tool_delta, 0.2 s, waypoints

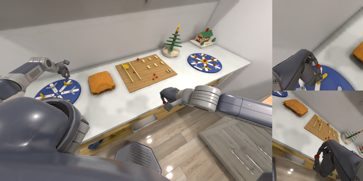R 160 449 250, 0 100 0, -34 0 94, 5, tips 17 32 107, 18 60 108, 6 46 63, -10 43 56, -22 42 51. L -536 511 523, 0 100 0, 35 0 -94, 5, tips 18 -32 107, 18 -60 108, 7 -45 63, -10 -43 55, -22 -42 51. Base. Head 20 53. Camera 582, 0 80 60, 100 0 0

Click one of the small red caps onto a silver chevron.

R500500500500500500495t500504497i501494496m500500500r500500500l501500500 L445507504500500496495t500496497i501505497m500500500r500500500l500500500 B500500500 E499500
